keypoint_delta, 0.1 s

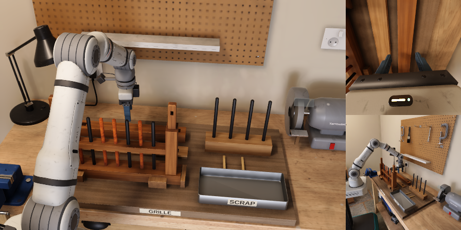R -155 856 1213, 2 100 3, -2 -3 100, 62. Camera 1001, 1 58 81, 100 -1 0

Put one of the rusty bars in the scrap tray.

R498466487518501508494497506
